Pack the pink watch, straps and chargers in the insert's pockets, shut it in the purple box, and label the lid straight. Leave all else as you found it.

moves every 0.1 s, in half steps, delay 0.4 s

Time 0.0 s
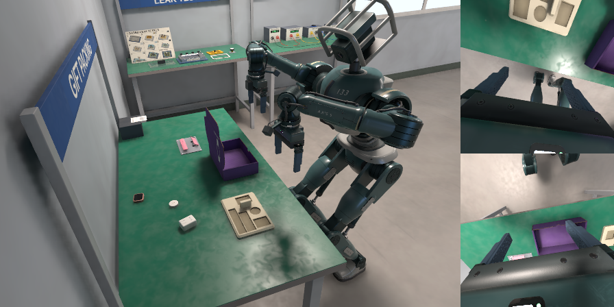C532 R522630547500600500536500407110e526589622 L540640455500600500464500593110e606598423

hold
R500496500 L500496500
R500486500e500486500 L500486500e500486500
R500474500e500472500 L500472500e500472500
R500462500e500462500 L500460500e500462500
R500452500e501458498 L500452500e499458502
R500450500e501456498 L500452500e499456502
R500456500e500458500 L500458500e500458500
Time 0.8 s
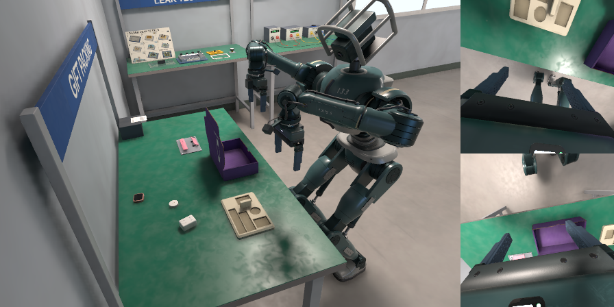C532 R522628547500600500536500407110e526588622 L540638455501600500464500593110e606597423

R500458500e500458500 L500458500e500458500
R500462500e500460500 L500462500e500460500
R500462500e500460500 L500462500e500462500
R500460500e500460500 L500462500e500460500
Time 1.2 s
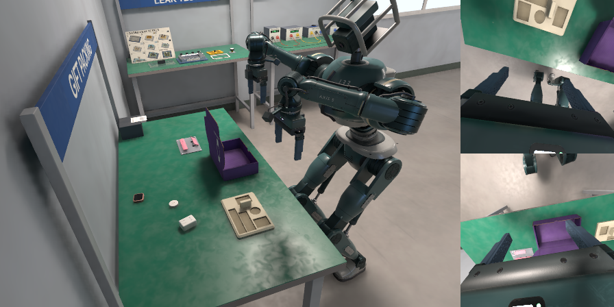C532 R522618547500600500536500407110e527579621 L540628455501600500464500593110e606588423

R500460500e500460500 L500460500e500460500
R500460500e500460500 L500460500e500460500
R500462500e500462500 L500460500e500460500
R500462500e500462500 L500462500e500462500
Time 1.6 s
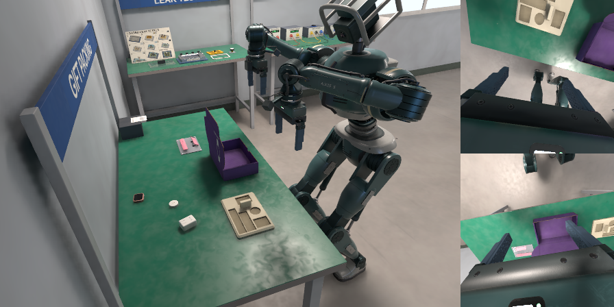C532 R522609547500600500536500407110e527570621 L540619455501600500464500593110e606579423

R500462500e500462500 L500462500e500462500
R500468500e499464502 L500468500e501464498
R500480500e497472501 L500480500e501472498
Re499486502
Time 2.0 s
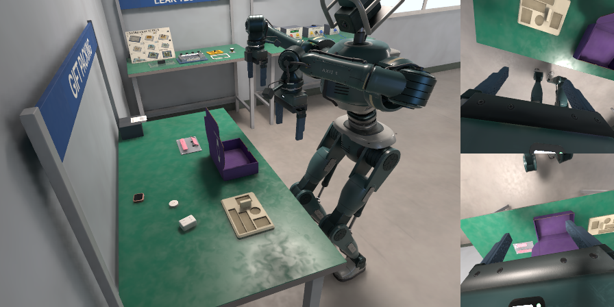C532 R522600547500600500536500407110e527561621 L540610455501600500464500593110e606570423

hold
hold
hold
hold
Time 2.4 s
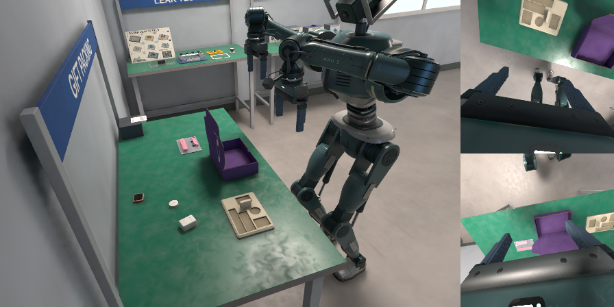C532 R522595547500600500536500407110e526554622 L540605455500600500464500593110e606562423

B501500501
B503500509
B508499521
B513498535
B517498546
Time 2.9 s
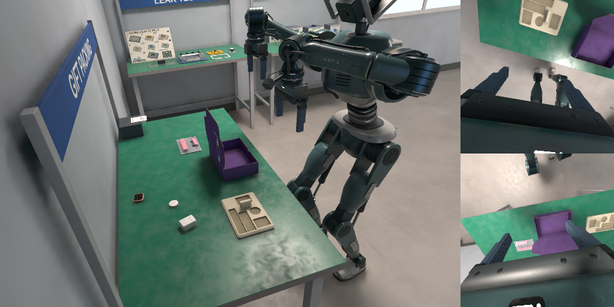C532 R522595547500600500536500407110e526553622 L540605455500600500464500593110e606562423

B521498556
B524498564
B527498570
B528498575
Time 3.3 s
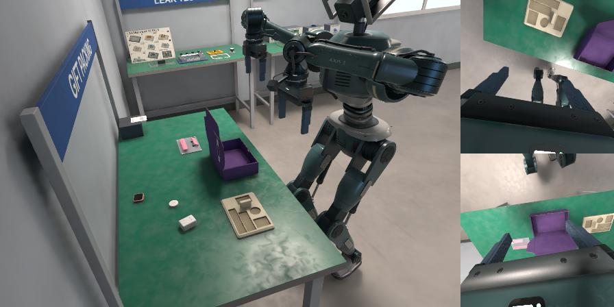C532 R519595541500600500542500409110e519553615 L542605449500600500459501591110e610562421

B528498576
B528498574
B527498571
B524498565
